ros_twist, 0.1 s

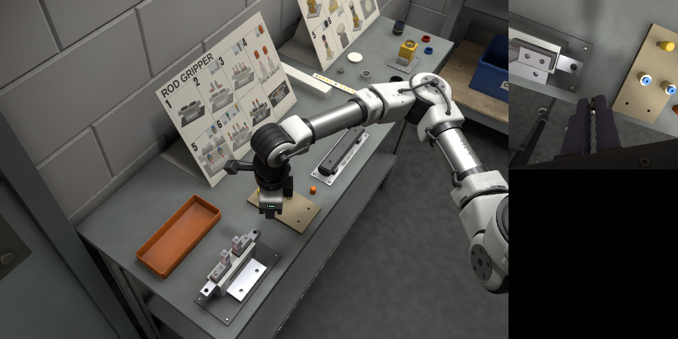R 627 218 1014, -1 -1 -100, 80 -60 0, 7. Base. Camera 199 556 1854, 51 -35 -78, -56 -83 0

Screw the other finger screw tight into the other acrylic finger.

twist: {linear: {x: -0.017, y: 0.186, z: 0.015}, angular: {x: 0.04, y: 0.02, z: 0.49}}
gripper: {position: 0.000}
cmd_vel: {linear: {x: 0.000, y: 0.000}, angular: {z: 0.00}}
